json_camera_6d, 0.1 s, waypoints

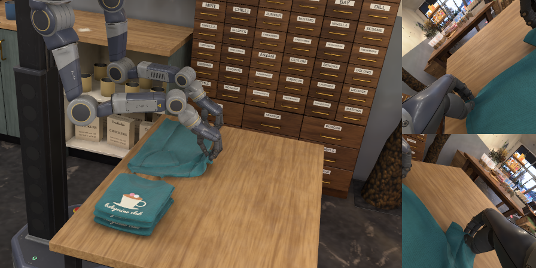R 26 70 1642, -2 89 45, 100 -2 9, 0, tips 15 43 122, 21 57 125, 4 56 124, -13 53 122, -28 55 109. L 42 -16 1882, -2 90 43, -97 -12 22, 0, tips 16 -41 123, 21 -56 125, 4 -54 125, -13 -51 122, -27 -52 109. Base. Camera 1642, 9 -89 -44
{"right": {"position": [0.026, 0.070, 1.642], "rotation": [-0.087, -0.448, 0.890, 0.996, -0.021, 0.087], "gripper": 0.000, "thumb": [0.015, 0.043, 0.122], "index": [0.021, 0.057, 0.125], "middle": [0.004, 0.056, 0.124], "ring": [-0.013, 0.053, 0.122], "little": [-0.028, 0.055, 0.109]}, "left": {"position": [0.042, -0.016, 1.882], "rotation": [-0.256, 0.409, -0.876, -0.967, -0.123, 0.225], "gripper": 0.000, "thumb": [0.016, -0.041, 0.123], "index": [0.021, -0.056, 0.125], "middle": [0.004, -0.054, 0.125], "ring": [-0.013, -0.051, 0.122], "little": [-0.027, -0.052, 0.109]}, "base": [0.000, 0.000, 0.000]}

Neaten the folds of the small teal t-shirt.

{"right": {"position": [0.010, 0.047, 1.635], "rotation": [-0.005, -0.443, 0.896, 0.999, -0.038, -0.013], "gripper": 0.000, "thumb": [0.017, 0.055, 0.117], "index": [0.021, 0.048, 0.122], "middle": [0.004, 0.053, 0.123], "ring": [-0.013, 0.053, 0.122], "little": [-0.027, 0.056, 0.109]}, "left": {"position": [0.036, -0.023, 1.881], "rotation": [-0.256, 0.404, -0.878, -0.966, -0.073, 0.247], "gripper": 0.000, "thumb": [0.018, -0.056, 0.117], "index": [0.020, -0.045, 0.121], "middle": [0.004, -0.050, 0.123], "ring": [-0.013, -0.051, 0.122], "little": [-0.027, -0.052, 0.109]}, "base": [0.000, 0.000, 0.000]}
